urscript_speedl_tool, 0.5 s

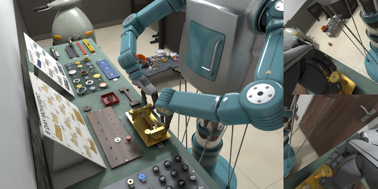R 8 635 797, 0 100 0, 71 0 -71, 29, tips 15 25 125, 24 69 125, 7 69 125. L 71 635 668, 0 100 -1, 10 -1 -100, 29, tips 16 -25 124, 24 -69 126, 7 -69 126. Base. Camera 717, -2 59 81, 100 4 0

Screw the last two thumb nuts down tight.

speedl(in_tool([0.001, 0.000, -0.001, 0.00, -0.01, -1.66]), a=5) # right
rq_move(179) # right
set_thumb([0.000, 0.000, 0.000]) # right
set_index([0.000, 0.000, 0.000]) # right
set_middle([0.000, 0.000, 0.000]) # right
speedl(in_tool([0.001, -0.001, 0.000, -0.01, 0.01, -1.65]), a=5) # left
rq_move(177) # left
set_thumb([0.000, 0.000, 0.000]) # left
set_index([0.000, 0.000, 0.000]) # left
set_middle([0.000, 0.000, 0.000]) # left
set_base([0.000, 0.000, 0.000])
